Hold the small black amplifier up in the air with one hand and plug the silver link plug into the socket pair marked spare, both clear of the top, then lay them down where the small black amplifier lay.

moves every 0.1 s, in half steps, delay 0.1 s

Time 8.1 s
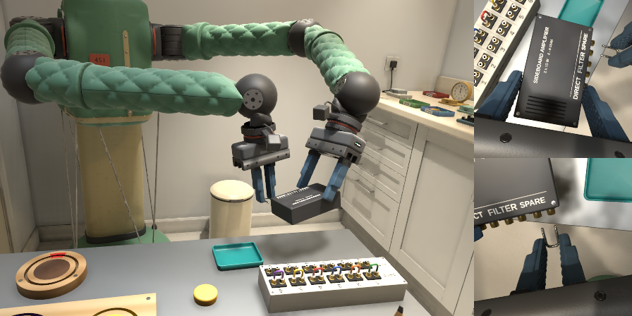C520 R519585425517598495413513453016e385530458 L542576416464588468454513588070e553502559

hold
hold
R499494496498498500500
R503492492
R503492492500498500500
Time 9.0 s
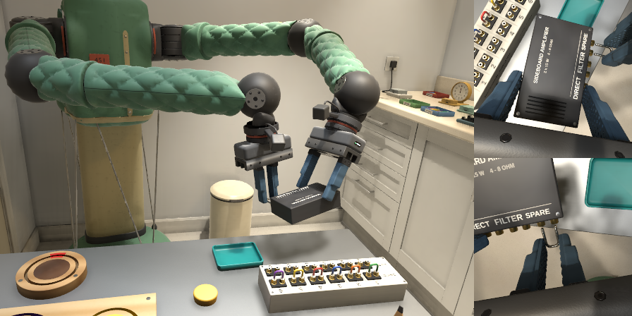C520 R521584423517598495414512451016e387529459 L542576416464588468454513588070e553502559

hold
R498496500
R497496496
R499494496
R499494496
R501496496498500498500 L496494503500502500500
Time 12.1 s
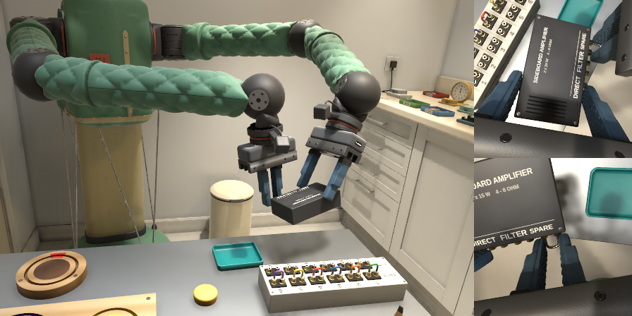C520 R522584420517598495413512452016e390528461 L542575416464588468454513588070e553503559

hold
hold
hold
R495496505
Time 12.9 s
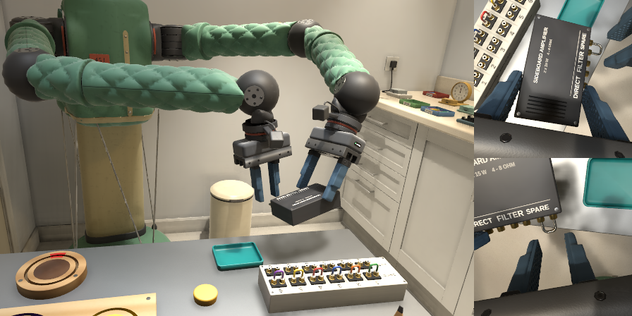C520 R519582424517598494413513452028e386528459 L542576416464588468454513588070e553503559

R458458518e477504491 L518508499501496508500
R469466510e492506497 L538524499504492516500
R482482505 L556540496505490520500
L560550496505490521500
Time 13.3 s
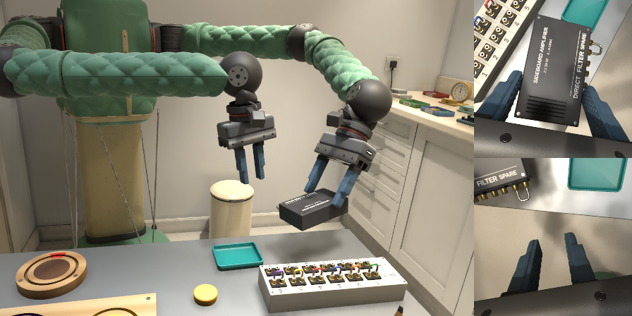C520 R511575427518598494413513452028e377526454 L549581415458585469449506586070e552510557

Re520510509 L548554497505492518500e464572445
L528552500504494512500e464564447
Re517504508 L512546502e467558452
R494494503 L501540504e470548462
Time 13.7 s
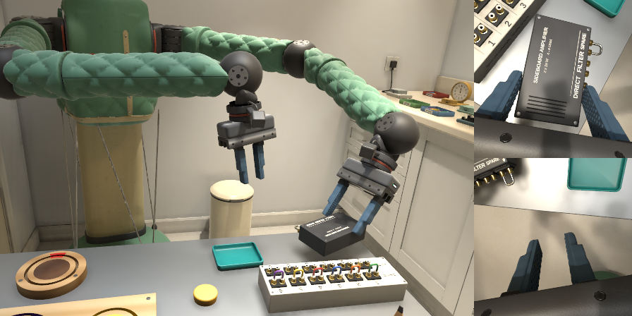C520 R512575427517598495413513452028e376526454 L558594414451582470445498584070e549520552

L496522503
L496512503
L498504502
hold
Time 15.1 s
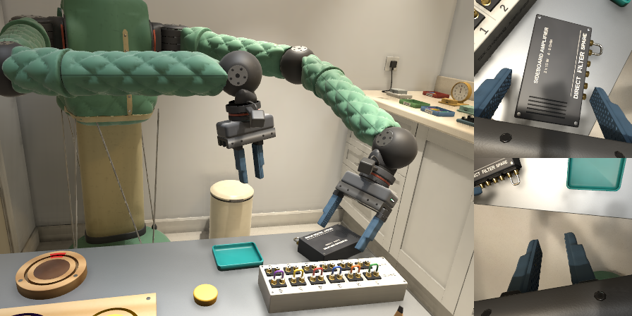C520 R512575427517598495413513452028e376525454 L558599414450581469445498584092e548523551

L505422507
L508416511e490474483
L510426511
L507444507
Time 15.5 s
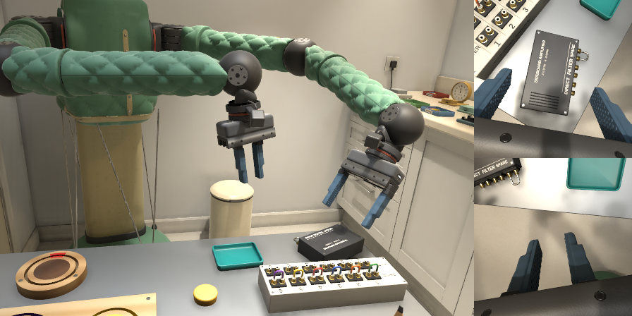C520 R511575427517598495413513452028e376526454 L559583415451581469445499584092e551513554

L503468506
hold
hold
hold
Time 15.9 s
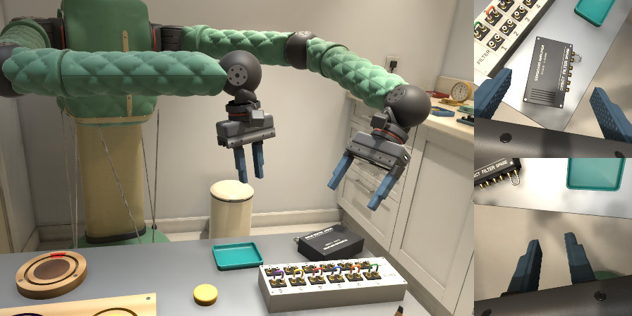C520 R511575427517598495413513452028e377526454 L561577416450581469445498584092e551512555

hold
hold
hold
L496494503
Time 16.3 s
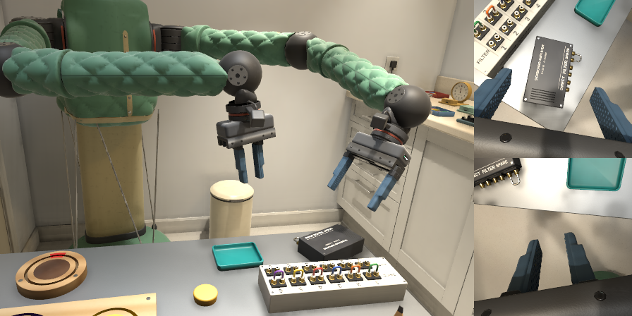C520 R511575427517598495413513452028e376526454 L561577416450581469445498584092e551512555

hold
hold
hold
hold
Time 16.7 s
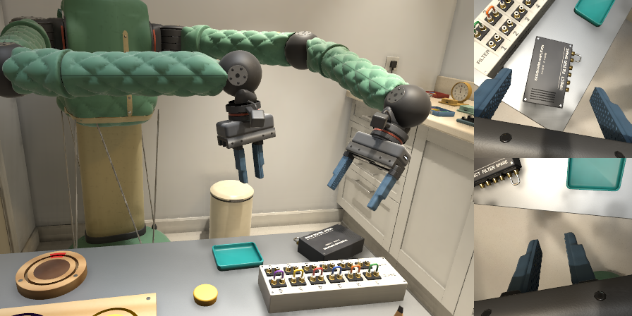C520 R511575427517598495413513452028e376526454 L560577416450581469445498584092e551512555

done
